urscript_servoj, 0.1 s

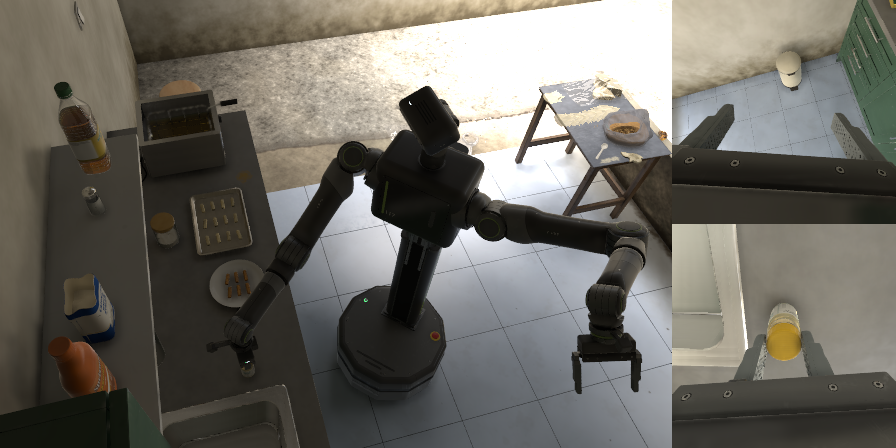R joints 58 13 32 14 -90 40, 694 -265 103, 0 0 -100, -62 -78 0, 38. L joints 20 112 95 -97 80 32, 466 625 559, 49 44 -75, 47 -86 -20, 110. Torso joints 894. Camera 1189 291 1779, -53 -28 -80, -50 87 3
servoj([1.0169, 0.2283, 0.5570, 0.2358, -1.5671, 0.6910]) # right
rq_move(167) # right
servoj([0.3493, 1.9529, 1.6510, -1.6994, 1.4028, 0.5507]) # left
rq_move(0) # left
set_torso([0.894])

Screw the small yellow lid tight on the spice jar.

servoj([1.0129, 0.2257, 0.5483, 0.2328, -1.5571, 0.6912]) # right
rq_move(254) # right
servoj([0.2637, 1.9483, 1.6412, -1.6383, 1.3078, 0.4791]) # left
set_torso([0.892])
